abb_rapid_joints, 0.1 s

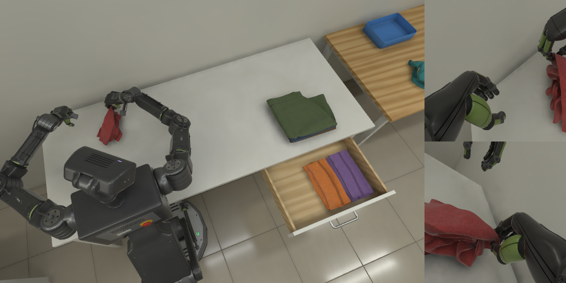R joints 61 19 -56 64 78 -45 -31, 649 -19 862, 21 24 -95, 53 79 31, 0, tips 16 46 120, 21 60 124, 4 59 123, -13 59 121, -28 61 109. L joints 78 43 -74 97 51 -69 48, 600 177 946, 10 0 -100, -99 13 -10, 36, tips 14 -21 125, 21 -72 126, 4 -72 125, -12 -73 121, -28 -75 110. Torso joints 376. Base. Camera -298 -237 2066, 40 -15 -90, -40 -92 -2
T_ROB_R: MoveAbsJ [60.8,19.1,-56.1,63.7,78.1,-45.0,-31.2], vmax, fine, tool0;
T_ROB_R: g_MoveTo 0.0;
T_ROB_R: Set_thumb [15.9,46.4,119.7];
T_ROB_R: Set_index [21.1,60.2,124.3];
T_ROB_R: Set_middle [4.0,59.3,123.3];
T_ROB_R: Set_ring [-12.8,58.5,121.3];
T_ROB_R: Set_little [-28.0,60.6,108.8];
T_ROB_L: MoveAbsJ [78.1,42.8,-73.7,96.6,50.9,-69.2,47.7], vmax, fine, tool0;
T_ROB_L: g_MoveTo 35.8;
T_ROB_L: Set_thumb [14.5,-21.4,124.5];
T_ROB_L: Set_index [20.8,-72.3,125.5];
T_ROB_L: Set_middle [3.8,-72.1,125.3];
T_ROB_L: Set_ring [-12.5,-72.9,121.4];
T_ROB_L: Set_little [-27.8,-74.9,109.7];
Set_torso [375.7];
Set_base [0.0,0.0,0.0];

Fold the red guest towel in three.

T_ROB_R: MoveAbsJ [60.7,19.2,-56.2,64.0,77.9,-45.0,-30.8], vmax, fine, tool0;
T_ROB_R: Set_thumb [20.4,71.2,104.8];
T_ROB_R: Set_index [20.3,39.0,116.1];
T_ROB_R: Set_middle [4.7,51.2,120.3];
T_ROB_R: Set_ring [-12.8,57.1,121.3];
T_ROB_R: Set_little [-28.0,58.6,108.8];
T_ROB_L: g_MoveTo 35.9;
T_ROB_L: Set_thumb [14.6,-21.1,124.6];
T_ROB_L: Set_index [20.8,-72.5,125.6];
T_ROB_L: Set_middle [3.8,-72.2,125.4];
T_ROB_L: Set_ring [-12.5,-72.8,121.4];
T_ROB_L: Set_little [-27.8,-74.7,109.7];
Set_base [-0.2,0.0,0.0];
